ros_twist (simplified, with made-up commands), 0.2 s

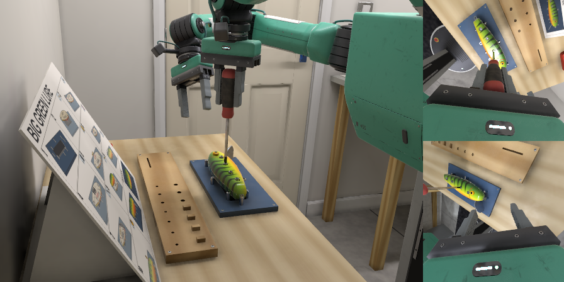R 514 -240 111, 0 50 -86, 50 -75 -44, 70. L 487 -62 179, 0 0 -100, 76 -65 0, 29. Base. Camera 747 725 387, -26 -90 -34, -96 27 3

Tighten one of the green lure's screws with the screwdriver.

right_twist: {linear: {x: 0.000, y: 0.000, z: 0.000}, angular: {x: 0.00, y: 0.00, z: 0.00}}
right_gripper: {position: 0.070}
left_twist: {linear: {x: 0.001, y: 0.001, z: -0.012}, angular: {x: 0.00, y: 0.00, z: -0.59}}
left_gripper: {position: 0.019}
cmd_vel: {linear: {x: 0.000, y: 0.000}, angular: {z: 0.00}}
